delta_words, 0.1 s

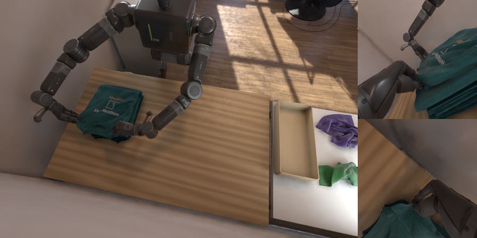R -622 993 425, 72 68 -15, -67 74 8, 0, tips 15 37 125, 21 50 126, 7 50 126, -13 47 122, -28 49 109. L -353 975 365, -59 81 4, 79 58 -18, 0, tips 15 -41 126, 21 -56 127, 4 -55 127, -13 -48 122, -28 -49 109. Base. Camera 1070, -1 92 40, 100 1 0

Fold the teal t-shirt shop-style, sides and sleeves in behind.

R right 4 up 2 near 1 tipaway 0 open 1t505538480i498477489m497488494r500500500l500501500 L right 3 up 1 near 1t505457477i499525489m501515492r500501500l500499500 B500500500
